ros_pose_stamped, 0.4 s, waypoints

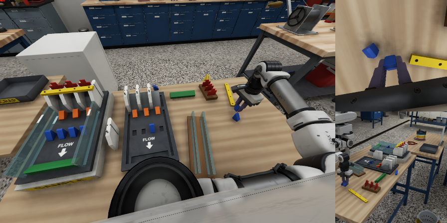R 562 -463 46, 0 0 -100, 100 9 0, 21. Base. Head -10 52. Camera 244 -14 508, 61 -11 -78, -18 -98 0
pose: {position: {x: 0.5625, y: -0.4629, z: 0.0461}, orientation: {x: 0.674, y: 0.739, z: 0.001, w: 0.001}}
gripper: {position: 0.0212}
base: {forward: 0.0000, left: 0.0000, turn_left: 0.000}
head: {pan: -0.182, tilt: 0.899}

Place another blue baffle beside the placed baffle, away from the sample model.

pose: {position: {x: 0.5600, y: -0.4279, z: 0.0976}, orientation: {x: 0.733, y: 0.680, z: 0.001, w: 0.002}}
gripper: {position: 0.0002}
